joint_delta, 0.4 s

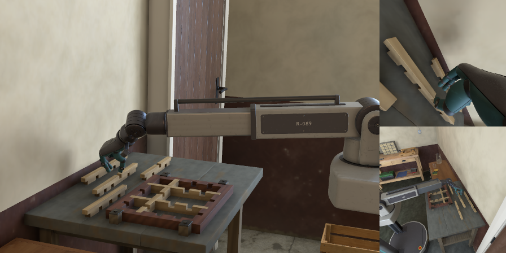R joints -15 86 239 -36 -55 16, 861 110 58, 4 -46 -89, 100 5 1, 26, tips 15 27 122, 24 67 123, 6 67 123, -8 30 75, -18 31 65. Torso joints 656. Base. Camera -1 1703 614, 34 -91 -22, -93 -35 3

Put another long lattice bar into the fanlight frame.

R434500474368536675502t500499500i500500500m500501500r500501502l500501505
